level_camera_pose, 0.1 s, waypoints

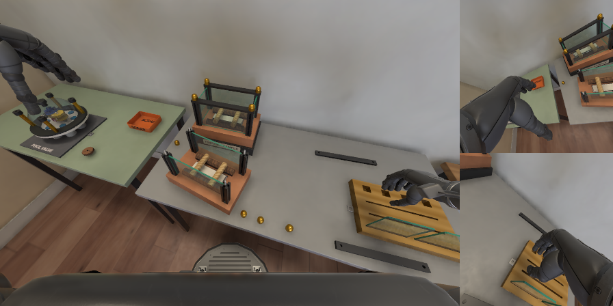R 482 449 197, 0 100 1, 22 -1 98, 34, tips 15 22 125, 21 71 125, 4 71 125, -13 71 122, -28 74 110. L -358 176 302, 0 100 0, 0 0 -100, 96, tips 15 12 123, 21 -106 124, 4 -106 125, -13 -107 122, -28 -104 102. Base. Head 0 51. Camera 649, 0 78 62, 100 0 0
R620612299500600501522499598034t500500500i500500500m500500500r500500500l500500500 L410544326500600500500500400096t500500500i500500500m500500500r500500500l500500500 B500500500 E500500

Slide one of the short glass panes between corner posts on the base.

R637618288501600502524498597033t500499500i500499500r500501500
